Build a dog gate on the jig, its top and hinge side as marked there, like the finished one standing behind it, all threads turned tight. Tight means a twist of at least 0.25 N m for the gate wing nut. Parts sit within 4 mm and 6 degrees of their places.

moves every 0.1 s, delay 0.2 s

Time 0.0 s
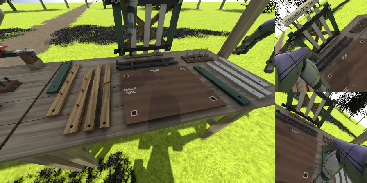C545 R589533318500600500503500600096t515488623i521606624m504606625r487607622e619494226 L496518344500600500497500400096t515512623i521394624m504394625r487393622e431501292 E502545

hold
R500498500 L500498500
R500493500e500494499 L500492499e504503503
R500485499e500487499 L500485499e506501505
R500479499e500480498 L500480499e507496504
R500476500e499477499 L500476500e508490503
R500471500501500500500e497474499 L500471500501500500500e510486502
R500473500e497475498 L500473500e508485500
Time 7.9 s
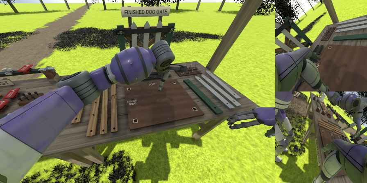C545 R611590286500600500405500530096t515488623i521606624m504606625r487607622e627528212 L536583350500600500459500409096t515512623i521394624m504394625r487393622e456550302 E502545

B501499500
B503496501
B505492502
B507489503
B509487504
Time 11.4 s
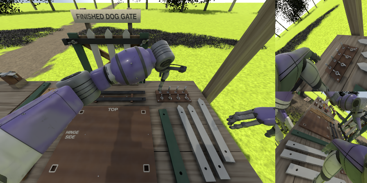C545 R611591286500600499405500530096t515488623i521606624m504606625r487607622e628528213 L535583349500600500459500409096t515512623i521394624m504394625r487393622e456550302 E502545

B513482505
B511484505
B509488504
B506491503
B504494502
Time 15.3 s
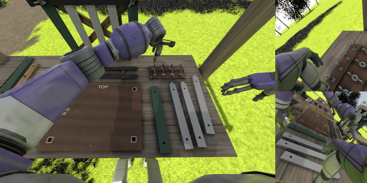C560 R609585294500600500404500526096t515488623i521606624m504606625r487607622e627523220 L530600369499600499463499407047t515485624i524425625m506421625r490460566e461553301 E500560

Lt500490500i500504500m500505500
Lt500497500m500505500
Lt500496500
Lt500496499i499503499m500503499
Lt500499500i500501500m501500500
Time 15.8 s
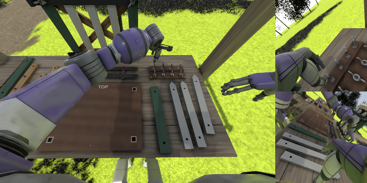C560 R609585294500600500404500527096t515488623i521606624m504606625r487607622e628523220 L530604370500600500463499407024t515474624i524435626m506434626r490460566e461554301 E500560

Lt500499500
hold
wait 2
L500508498501500499500
L500517497
L500520497500499500500e500507497
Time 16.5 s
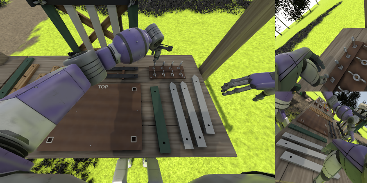C560 R609585294500600500404500526096t515488623i521606624m504606625r487607622e627523220 L530604369500600500463500407020t515471624i524436626m507435625r490460566e461555301 E500560

L501516499e502503498
L500509500500500500500
hold
hold
hold
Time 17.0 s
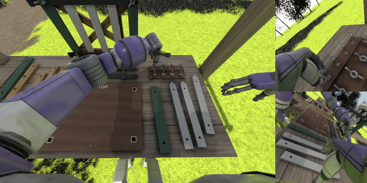C560 R609585294500600500404500526096t515488623i521606624m504606625r487607622e627523220 L530611369500600500463500407020t515471624i524436626m507435625r490460566e461557300 E500560

Lt500495500i500506500m500505500
hold
Li500506500m500506500
Lt500496500i500506500m500506500
Lt500496500i500506500m500506500
Lt500496500i500506500m500506500
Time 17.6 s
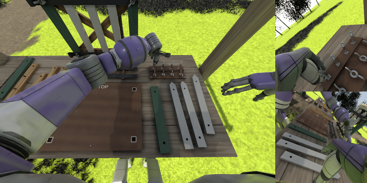C560 R609585294500600500404500526096t515488623i521606624m504606625r487607622e628523220 L530611369500600500463500407008t515465624i524443626m507442626r490460566e461557300 E500560

Lm499505499
Lt500496498i499503498m499502498r500500499
Lt500494498m499502498r500500497
Lt500492498i499503499m500503499
Li499504499m500504499r500500497
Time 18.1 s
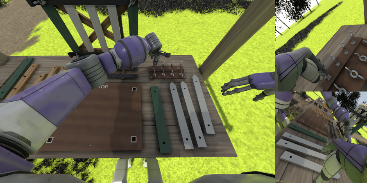C560 R609585294500600500404500526096t515488623i521606624m504606625r487607622e628523220 L530611369500600500463500407001t515464624i524448626m506447625r490460565e461557300 E500560

Lr500500497
hold
hold
L500489500r500499498
L500475500
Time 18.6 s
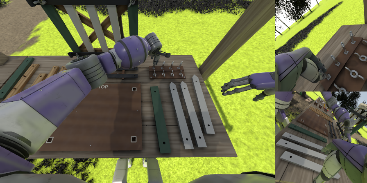C560 R609585294500600500404500526096t515488623i521606624m504606625r487607622e628523220 L530611369500600500463500407000t515462624i524448626m506447626r490460561e461557300 E500560

L497459499500499500500
L490451497501497501500
L472461491502490502500
L453480484502483503500e458497500
L441494481502480504500
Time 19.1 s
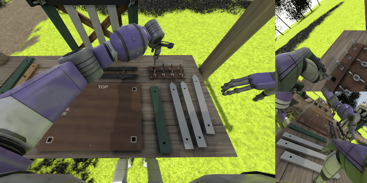C560 R609585294500600500404500526096t515488623i521606624m504606625r487607622e627523220 L527594368500600502467501406000t515462624i524448626m506447626r490459559e454551302 E500560

L437498480502479504500
L439501479501479504500
L438502479501479505500e461503489
L438502480501478506500
L437502480500478506500
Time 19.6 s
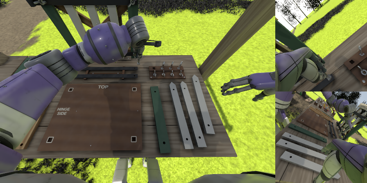C560 R609586294500600500404500526096t515488623i521606624m504606625r487607622e628523220 L493590356491600504506505400000t515462624i524448626m506447626r490459559e430554298 E500560

L439501480499479505500
L437502480499478506500e468499483
L438502480499478506500e469497483
L438501480499478506500e470497482
L439502481499479505500e472498480
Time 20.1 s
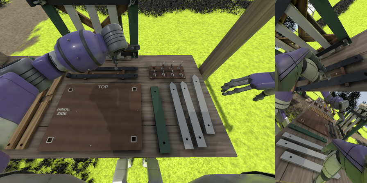C560 R609585294500600500404500527096t515488623i521606624m504606625r487607622e628523220 L463591347482598500540507409000t515462624i524448626m506447626r490459559e413554289 E500560

L438501481498479505500e471490480
L437502481498478505500e470477482
L439501481498478505500e471471484
L439500481497478505500e475473483
L438502481497478505500e477480480
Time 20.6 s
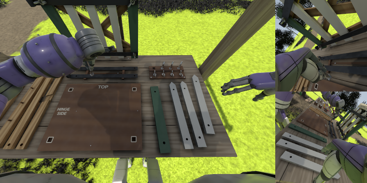C560 R609586294500600500404500526096t515488623i521606624m504606625r487607622e628523220 L431591336476597490571511430000t515462624i524448626m506447626r490459559e397546279 E500560

L440506482497479504500e481488479
L447515484497482503500
L466524490498489502500
L485532495499495502500
L496530499
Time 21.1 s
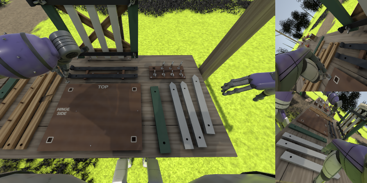C560 R609585294500600500404500527096t515488623i521606624m504606625r487607622e628523220 L400597326476594476591513460000t515462624i524448626m506447626r490459559e389541269 E500560

L500521500
L500510500500500500500
L500503500
hold
hold
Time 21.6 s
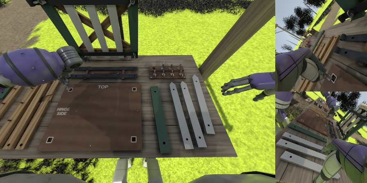C560 R609585294500600500404500526096t515488623i521606624m504606625r487607622e628523220 L399606325475594475591514462000t515461624i524448626m506447626r490459559e390545269 E500560

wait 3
L501501500500500501500
L501502500500500502500
L501503501500500503500
L501503501501499503500
L501503500501499503500
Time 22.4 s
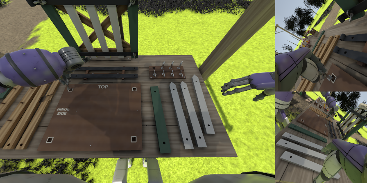C560 R609585294500600500404500526096t515488623i521606624m504606625r487607622e628523220 L399607325473593475591516461000t515461624i524448626m506447626r490459559e390546270 E500560

L501502500500500503500
L501503500500500503500
L500505500
L500505500
L502503502
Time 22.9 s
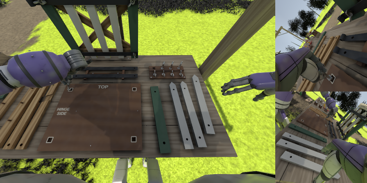C560 R609585294500600500404500526096t515488623i521606624m504606625r487607622e628523220 L399609326469592476590521462000t515461624i524448626m506447626r490459559e392548272 E500560

L503501503
L504500504
L503499502502500498500
L499499499505500495500
L495499496507500492500
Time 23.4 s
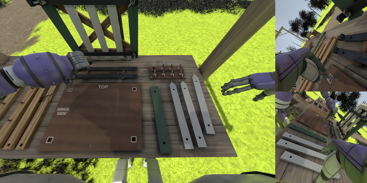C560 R609585294500600500404500526096t515488623i521606624m504606625r487607622e628523220 L401610327469592476590521462000t515461624i524448626m506447625r490459559e393548272 E500560

L494500495508500492500
L495500494509500492500e486490482
L495501494508500492500
L495501495507500492500
L495501495506500493500
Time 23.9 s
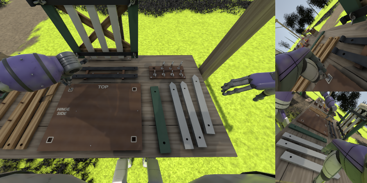C560 R609585294500600500404500526096t515488623i521606624m504606625r487607622e628523220 L399610325481598489593514465000t515461624i524448626m506447625r490459559e386544263 E500560

L495501495506500494500
L495501495506500495500
L496501496504500496500
hold
hold
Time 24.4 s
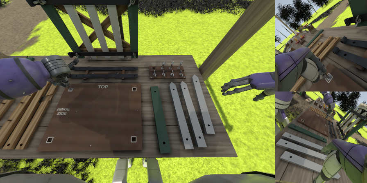C560 R609585294500600500404500526096t515488623i521606624m504606625r487607622e628523220 L397611323492600500594507466000t515461624i524448626m506447625r490459559e382541255 E500560

hold
hold
Ri501500500r500492501
Ri502500500m501500500r500462496
Rm502500500r502438471
Ri502500500m502500500r503449450
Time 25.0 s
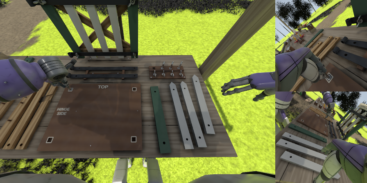C560 R609585294500600500404500526096t515488623i522605624m504606625r487600622e628523220 L397611323493600500594506466000t515461624i524448626m506447625r490459559e382541255 E500560

Rr503475455
Rr501496475
hold
Rr500501496
R496501505t500505501i500491501m500494500 Lt500496499i499502499m500502499
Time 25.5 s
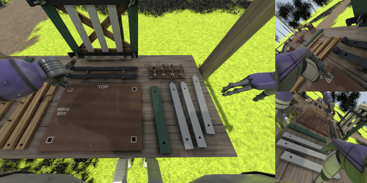C560 R609585294500600500404500526096t515488623i524605624m506606625r490540568e628523220 L397611323493600500594506466000t515461624i524448626m506447625r490459559e382541255 E500560

R488503515t500511501i500486501m500489500 Lt500501499i500496500m500496499r500500503
R478505527t500511501i500487500m500488500 Lt500507500i500489501m500490500r500501506
R469506538t500513500i500489500m500488500 Lt500509500i500490500m500489500
R463508546500501500500t500512500i500488500m500488500 L499493500i500490500m501491501r500500504
R459509550t500512500i500488500m500488500 L499481500i499494499m501495500r500500502
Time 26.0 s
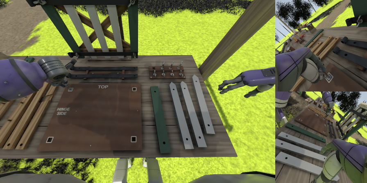C560 R600587304500600499404500526074t515501624i524589625m506592625r490540566e628525230 L397611323493600500594506466013t515467624i525439626m506438625r490460564e382541255 E500560

R458508550t500512500i500488500m500488500 L500469497500504500500i499498499m500498500
R458509551501501500500t500511500i500488500m500488500 L500461493500513499500i499501500m500501500
R459509551t500510500i500488500m500488500e482510553 L499466489500522499500i500502500
R457509552t500509500i500494500m500488500 L498480486500528499500
R458508551t500510500i500496500m500495500 L498492486500531499500
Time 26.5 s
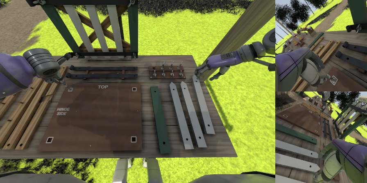C560 R581592328500600499404500528040t515518624i524571626m506574625r490540566e622533258 L396597321494600501589506454021t515470624i524435625m506435625r490460566e377534246 E500560

R458509551501501500500t500499500 L498495485499532499500
R458509552t500506499i499494499m500496499r500500499 L498495484499533499500
R460509549t500502500i500499500m500497500r499500500e456507546 L498496485499532499500
R463509546t500506499i500498499m500497499r500500499e454505542 L498496485499533499500
R470510539t501514496i499495498m500494497r500500498e456505533 L498496485499533498500
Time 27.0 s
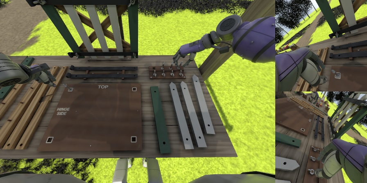C560 R556597357500600499404500529020t515528624i523562625m506564625r490540566e603538285 L396592312496600503545505411020t515471624i524436625m507435626r490460566e375522224 E500560

R479513527501501500500t500501500i500501500m500499500r500500501 L498496484499532498500e505483473
R489513515m500502501r500500501 L498494485499531499500
R497514506 L498495486499531499500
R500508502i500502501 L498496488499529500500
L497496489500527500500
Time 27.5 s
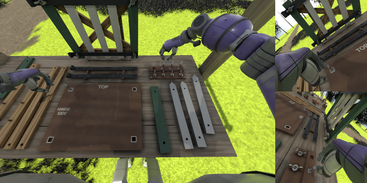C560 R546603369499600499404500529017t515531624i524563625m506563625r490540566e587542296 L395590305499600502494502400020t515471624i524436625m507435626r490460566e378513213 E500560

L498496487499528500500
L499496486499531500500
L501495486499533499500
L500495486499531499500
L499496488499528500500
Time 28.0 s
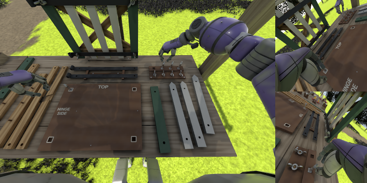C560 R546604370500600500404500530019t515530624i524565626m506564625r490540566e587542296 L394588299500600502445501416020t515471624i524436625m507435625r490460566e378515211 E500560

L499497490499523501500
L500498492499517501500e498509504
L500498495500512500500e499506503
L500499497500507500500
hold
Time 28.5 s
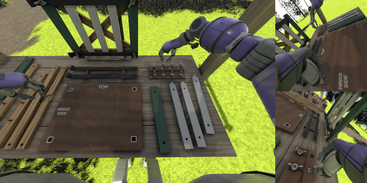C560 R546604370500600500404500530019t515530624i524565626m506564625r490540566e587542296 L394586293500600501416500446020t515471624i524436625m507435626r490460566e377519213 E500560

hold
hold
R499504499500503500500
R498507499500505500500
R498511499500506499500
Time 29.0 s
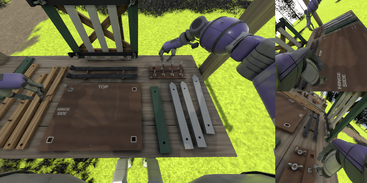C560 R546604370500600500405500531019t515530624i524565626m506564625r490540566e587542295 L394586292500600500414500450020t515471624i524436625m507435626r490460566e377518213 E500560

R498513499500505499500
R499515499500503500500
R500513499
R500508500
hold
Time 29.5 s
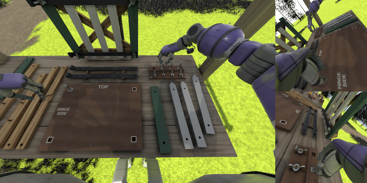C560 R545611369500600500407500537019t515530624i524565626m506564625r490540566e588545294 L394586292500600500414500450020t515471624i524436625m507435626r490460566e377518213 E500560

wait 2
Rt500504500i500494499m500496500
hold
Rt500504500i500495500m500496500
Rt500504500i500496500m500496500
Ri500496500m500496500
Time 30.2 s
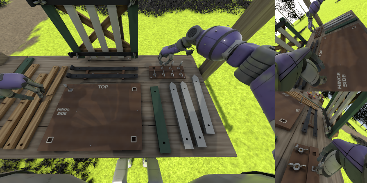C560 R545611369500600500407500537012t515533624i524559625m506560625r490540566e588546294 L394586292500600500414500450020t515471624i524436625m507435626r490460566e377518213 E500560

Rt500503500i500495500m500496500
Rt500504500i500496500m500496500
Rt500502500i500495500m500496500
Rt500501500i500499500m501500500
Rt500505498i499498499m500499499r500500499
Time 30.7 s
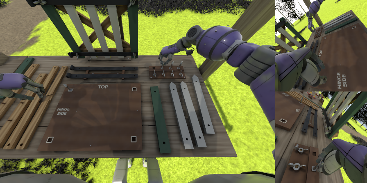C560 R545611369500600500407500537003t515537625i524554626m506555625r490540566e588546294 L394586292500600500414500450020t515471624i524436625m507435626r490460566e377518213 E500560

Rt500507498r500500497
Ri499497499m499496499
Rr500500497
Rr500500497
Rt501506498m500497498
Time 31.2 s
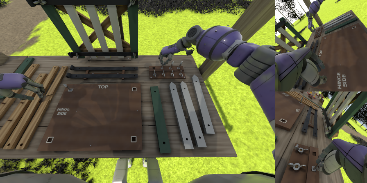C560 R545611369500600500407500537001t515538624i524553626m506555626r490540563e588546294 L394586292500600500414500450020t515471624i524436625m507435626r490460566e377518213 E500560

R500494500
R500483500r500501498
R500468499
R499455496500499500500e513476497
R493456483501493501500e519477492
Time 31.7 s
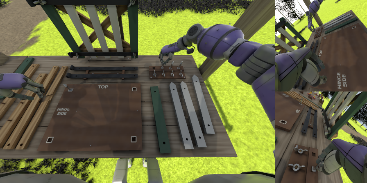C560 R545604369500600500407500537000t515538624i524553626m506555625r490541559e590542294 L394586292500600500414500450020t515471624i524436625m507435625r490460566e377518213 E500560

R485470464502485503500e525487485
R479487448502479504500e527498480
R477494441502476505500e524502479
R476499439502475505500e519505481
R475501439502475506500e515506484
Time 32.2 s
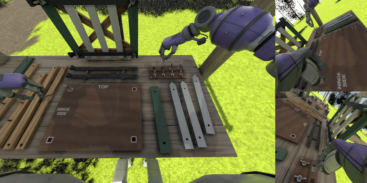C560 R539591353496600503401496516000t515538624i524553626m506555625r490541559e602536286 L394585292500600500414500450020t515471624i524436625m507435626r490460566e377518213 E500560

R475502439501475506500e511507487
R475501439500475506500e508506490
R476501441500475506500
R475502440499475506500
R475501440499475506500
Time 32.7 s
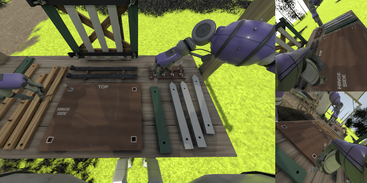C560 R526591322485599502405487472000t515538624i524553626m506555625r490541559e608539280 L394586292500600500414500450020t515471624i524436625m507435626r490460566e377518213 E500560

R475501442499476506500e494508504
R475501441498475506500e490508508
R475500442498476505500t500505499e486510511
R475501442497476505500e482513514
R474501441496476505500e476515517
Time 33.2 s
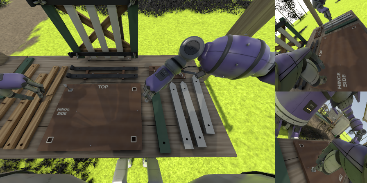C560 R513591290477597492428477434000t515538624i524553626m506555625r490541559e604544282 L394586292500600500414500450020t515471624i524436625m507435626r490460566e377518213 E500560

R476504445496477505500e472518518
R478510448497478504500e468521517
R483521460497483503500e472523510
R491529480498492502500e484520501
R497531493
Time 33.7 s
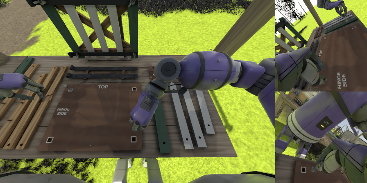C560 R501594260476594477463469412001t515538624i524553626m506555625r490541559e590554290 L394585292500600500414500450020t515471624i524436625m507435626r490460566e377518213 E500560

R500526499
R500515500
R500507500500500500500
hold
hold
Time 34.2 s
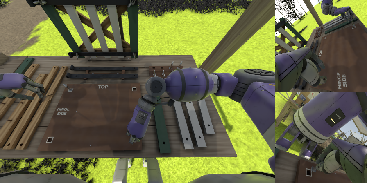C560 R499607257475594475467467412001t515538624i524553626m506555625r490541559e588560288 L394586292500600500414500450020t515471624i524436625m507435626r490460566e377518213 E500560

hold
hold
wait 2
R500501501500499500500
R501503501500498500500
R501504500500497499500
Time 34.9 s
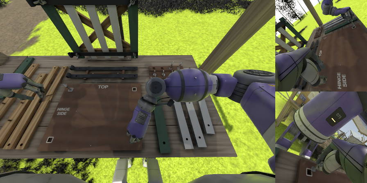C560 R499607257475594474467467411001t515538624i524553626m506555625r490541559e588560288 L394586292500600500414500450020t515471624i524436625m507435626r490460566e377518213 E500560

R501505500500497499500
R500505500
R500506500500499500500
R501505501
R502503502
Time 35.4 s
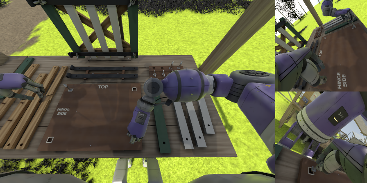C560 R500610257477594473471467410001t515538624i524553626m506555625r490541559e586561289 L394586292500600500414500450020t515471624i524436625m507435626r490460566e377518213 E500560

R503501503
R504500504
R503499503502500498500
R499499499505500495500
R495499495507500493500
